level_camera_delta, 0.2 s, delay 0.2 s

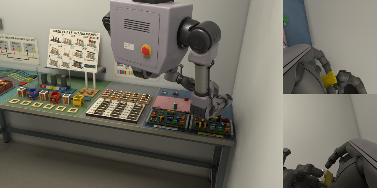R 398 653 1551, -40 25 88, 41 -81 42, 24, tips 15 20 124, 23 74 125, 5 43 74, -11 40 66, -27 38 60. L 399 655 1553, 54 -11 -84, -75 -52 -41, 12, tips 15 -28 109, 23 -66 109, 5 -45 63, -12 -42 57, -27 -39 52. Base. Camera 844, 1 42 91, 100 -3 0

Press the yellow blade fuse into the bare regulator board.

R500500500500500500491t500506500i499493500m500500499r500500500l500500500 L500500500500500500488t501496498i499504498m500500501r500501501l500500500 B500500500
